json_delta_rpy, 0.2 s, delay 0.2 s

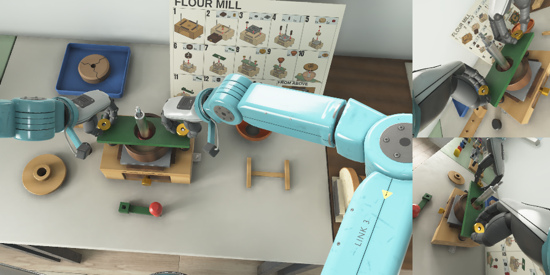R 477 -58 170, 0 -1 -100, 41 91 -1, 23, tips 15 27 124, 24 65 125, 7 66 125. L 477 121 170, 1 0 -100, -91 41 -1, 21, tips 15 -29 124, 24 -64 125, 6 -65 125. Base. Camera 119 -123 918, 42 1 -91, 6 -100 2

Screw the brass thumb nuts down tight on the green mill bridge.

{"right": {"position": {"x": -0.3, "y": 0.0, "z": 0.8}, "rotation": {"roll": 0.1, "pitch": -0.1, "yaw": -11.6}, "grip": 0.06, "thumb": {"thumb_x": 1.2, "thumb_y": 5.2, "thumb_z": -2.2}, "index": {"index_x": -1.0, "index_y": -3.0, "index_z": -0.9}, "middle": {"middle_x": 0.0, "middle_y": -3.9, "middle_z": -1.2}}, "left": {"position": {"x": 0.1, "y": 0.0, "z": -0.3}, "rotation": {"roll": -0.1, "pitch": -0.1, "yaw": -11.7}, "grip": 0.07, "thumb": {"thumb_x": -0.3, "thumb_y": 5.2, "thumb_z": 2.1}, "index": {"index_x": 0.0, "index_y": -1.8, "index_z": 0.9}, "middle": {"middle_x": 0.1, "middle_y": -1.9, "middle_z": 1.0}}}
